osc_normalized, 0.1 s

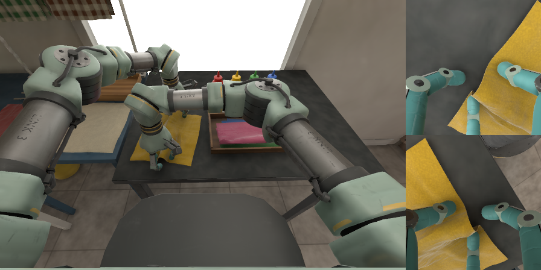R 403 141 15, -8 1 -100, -39 92 4, 41, tips 0 -34 145, 19 10 143, -27 15 144. L 653 115 15, 7 0 -100, -60 -80 -4, 46, tips 0 44 146, 18 -10 143, -25 -14 144. Base. Head 0 50. Camera 102 -1 511, 64 0 -77, 0 -100 0

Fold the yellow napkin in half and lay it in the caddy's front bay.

[0.000, 0.000, 0.000, 0.000, 0.000, 0.000, 0.42, 0.000, -0.003, 0.007, 0.000, 0.001, 0.007, -0.010, 0.005, 0.005, -0.004, -0.002, -0.001, 0.000, 0.000, 0.000, 0.51, 0.000, 0.000, 0.000, 0.000, 0.000, 0.000, 0.000, 0.000, 0.000, 0.000, 0.000, 0.000, 0.000, 0.000]
